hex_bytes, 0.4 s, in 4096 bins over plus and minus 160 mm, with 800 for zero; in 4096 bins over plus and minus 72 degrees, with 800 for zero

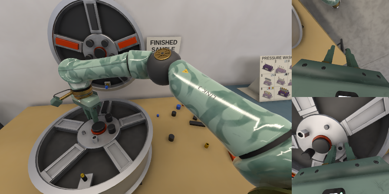R -231 345 349, 0 100 0, -86 0 51, 28. L -503 259 -78, 0 100 -1, -67 0 -74, 35. Base. Head -32 34. Camera 527, 0 56 83, 100 0 0

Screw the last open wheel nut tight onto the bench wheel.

8057F3795800800800B2C800800800800800800AEE800800800800800
